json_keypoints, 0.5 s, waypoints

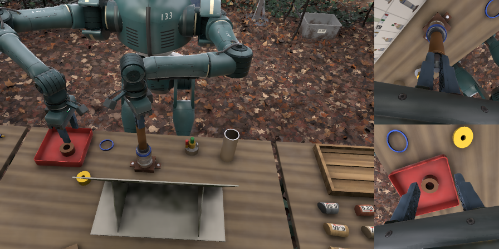R 450 -233 928, 1 1 -100, 100 -8 0, 55. L 451 4 995, -1 1 -100, -84 -54 0, 9. Base. Camera 1048 154 1633, -69 0 -73, -4 100 4
{"right": {"points": [449.6, -234.2, 1048.1, 413.1, -229.9, 928.0, 487.4, -235.8, 928.3]}, "left": {"points": [451.5, 3.2, 1115.1, 438.5, -3.8, 995.1, 463.3, 11.9, 995.1]}, "base": [0.0, 0.0, 0.000]}

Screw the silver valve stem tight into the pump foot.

{"right": {"points": [449.8, -234.4, 1048.0, 413.3, -229.9, 927.8, 487.6, -235.9, 928.1]}, "left": {"points": [451.5, 2.4, 1114.7, 433.8, -10.4, 994.7, 467.6, 16.7, 994.6]}, "base": [-0.1, -0.1, 0.000]}
